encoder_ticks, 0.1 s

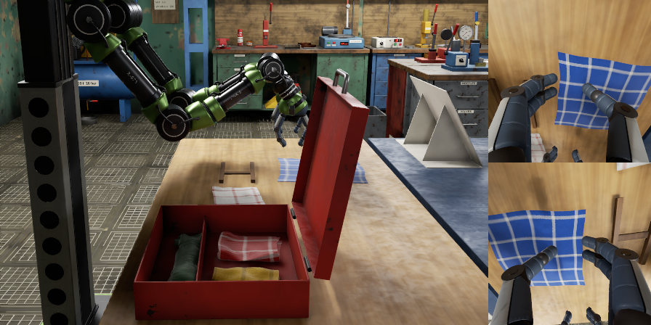R joints -14 30 92 -11 -83 -166, 669 -96 121, -1 0 -100, -100 4 1, 37, tips 0 -27 145, 12 26 147, -12 26 146. L joints -13 30 92 -7 -83 -171, 671 102 119, -1 0 -100, 100 -4 -1, 37, tips 0 28 146, 12 -27 147, -12 -26 147. Torso joints 611. Base. Camera 517 -1877 545, 0 96 -27, 100 0 0
1889,2391,3091,1927,1100,158,37,0,-27,145,12,26,147,-12,26,146,1904,2389,3093,1970,1109,102,37,0,28,146,12,-27,147,-12,-26,147,611,0,0,2048

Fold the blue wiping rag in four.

1910,2445,2965,1931,1178,162,37,0,-28,145,12,26,146,-12,26,146,1908,2461,2936,1978,1199,100,38,0,28,146,12,-26,147,-12,-26,147,611,0,0,2048
